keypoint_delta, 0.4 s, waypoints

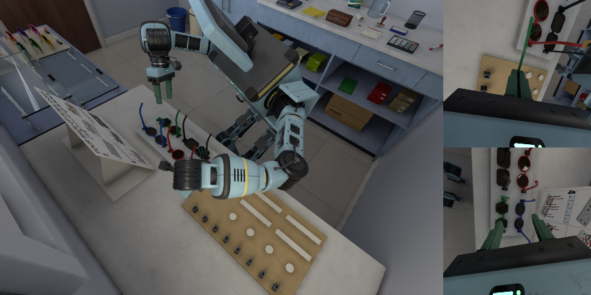R -190 585 674, 3 93 -38, -38 -34 -86, 60. L -49 667 357, 3 91 42, 58 -35 73, 3. Base. Camera 793, 5 80 60, 100 -6 0

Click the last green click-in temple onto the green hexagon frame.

R527497470455498469557473474 L456488568506479528497471553 B500500500
